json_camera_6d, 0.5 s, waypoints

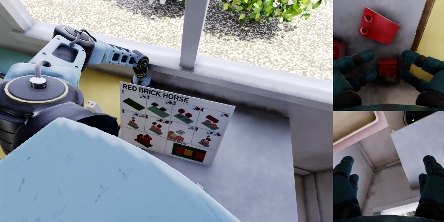R 470 301 142, 0 50 87, -77 -56 32, 112, tips 19 -66 131, 19 66 131, -19 66 131, -19 -66 131. L -122 -109 881, -1 50 87, -99 -15 8, 37, tips 19 26 111, 19 -27 111, -19 -27 111, -19 27 111. Base. Head 40 60. Camera 723, 0 -50 -87
{"right": {"position": [0.470, 0.301, 0.142], "rotation": [-0.643, 0.664, -0.383, -0.766, -0.557, 0.320], "gripper": 0.112, "thumb": [0.019, -0.066, 0.131], "index": [0.019, 0.066, 0.131], "middle": [-0.019, 0.066, 0.131], "ring": [-0.019, -0.066, 0.131]}, "left": {"position": [-0.122, -0.109, 0.881], "rotation": [-0.172, 0.852, -0.495, -0.985, -0.152, 0.081], "gripper": 0.037, "thumb": [0.019, 0.026, 0.111], "index": [0.019, -0.027, 0.111], "middle": [-0.019, -0.027, 0.111], "ring": [-0.019, 0.027, 0.111]}, "base": [0.000, 0.000, 0.000], "head": [0.698, 1.048]}

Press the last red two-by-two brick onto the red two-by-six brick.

{"right": {"position": [0.470, 0.301, 0.142], "rotation": [-0.643, 0.663, -0.383, -0.766, -0.557, 0.321], "gripper": 0.112, "thumb": [0.019, -0.066, 0.131], "index": [0.019, 0.066, 0.131], "middle": [-0.019, 0.066, 0.131], "ring": [-0.019, -0.066, 0.131]}, "left": {"position": [-0.122, -0.107, 0.884], "rotation": [-0.172, 0.855, -0.489, -0.985, -0.152, 0.080], "gripper": 0.020, "thumb": [0.019, 0.017, 0.109], "index": [0.019, -0.018, 0.109], "middle": [-0.019, -0.016, 0.109], "ring": [-0.019, 0.016, 0.109]}, "base": [0.000, 0.000, 0.000], "head": [0.697, 1.048]}
